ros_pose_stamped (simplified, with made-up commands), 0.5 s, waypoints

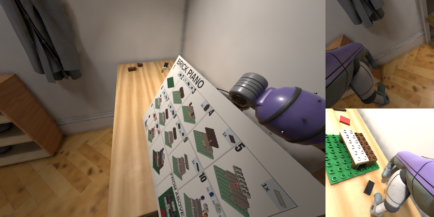R 591 -282 23, 0 0 -100, 79 -62 0, 25, tips 16 19 106, 16 75 107, 6 43 75, -10 41 66. L 508 601 94, 1 -1 -100, -93 -36 -1, 23, tips 17 -20 106, 17 -74 107, 6 -43 74, -10 -40 66. Base. Head 0 40. Camera 213 0 393, 77 0 -64, 0 -100 0
right_pose: {position: {x: 0.5912, y: -0.2819, z: 0.0233}, orientation: {x: -0.899, y: -0.438, z: 0.001, w: 0.002}}
right_gripper: {position: 0.0253}
right_thumb: {thumb_x: 0.0163, thumb_y: 0.0189, thumb_z: 0.1061}
right_index: {index_x: 0.0164, index_y: 0.0749, index_z: 0.1073}
right_middle: {middle_x: 0.0060, middle_y: 0.0434, middle_z: 0.0745}
right_ring: {ring_x: -0.0101, ring_y: 0.0407, ring_z: 0.0659}
left_pose: {position: {x: 0.5081, y: 0.6007, z: 0.0944}, orientation: {x: -0.825, y: 0.565, z: -0.007, w: 0.000}}
left_gripper: {position: 0.0232}
left_thumb: {thumb_x: 0.0166, thumb_y: -0.0203, thumb_z: 0.1058}
left_index: {index_x: 0.0165, index_y: -0.0739, index_z: 0.1072}
left_middle: {middle_x: 0.0063, middle_y: -0.0431, middle_z: 0.0738}
left_ring: {ring_x: -0.0099, ring_y: -0.0401, ring_z: 0.0658}
base: {forward: 0.0000, left: 0.0000, turn_left: 0.000}
head: {pan: 0.001, tilt: 0.699}

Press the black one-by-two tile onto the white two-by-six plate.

right_pose: {position: {x: 0.5966, y: -0.2720, z: 0.0000}, orientation: {x: -0.897, y: -0.442, z: -0.002, w: 0.000}}
right_gripper: {position: 0.0254}
right_thumb: {thumb_x: 0.0161, thumb_y: 0.0192, thumb_z: 0.1062}
right_index: {index_x: 0.0163, index_y: 0.0745, index_z: 0.1075}
right_middle: {middle_x: 0.0060, middle_y: 0.0438, middle_z: 0.0744}
right_ring: {ring_x: -0.0101, ring_y: 0.0407, ring_z: 0.0660}
left_gripper: {position: 0.0230}
left_thumb: {thumb_x: 0.0158, thumb_y: -0.0211, thumb_z: 0.1055}
left_index: {index_x: 0.0162, index_y: -0.0731, index_z: 0.1072}
left_middle: {middle_x: 0.0064, middle_y: -0.0432, middle_z: 0.0736}
left_ring: {ring_x: -0.0099, ring_y: -0.0405, ring_z: 0.0650}
base: {forward: 0.0000, left: -0.0002, turn_left: 0.000}
